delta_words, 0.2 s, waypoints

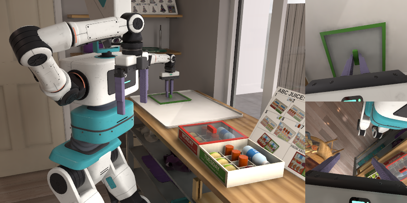R -63 296 935, 0 100 0, 47 0 88, 128. L 115 565 2004, 0 100 0, -92 0 -39, 20. Base. Camera 1394, 0 29 96, 100 0 0

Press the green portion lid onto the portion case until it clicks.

L up 4 close 20 B500500500
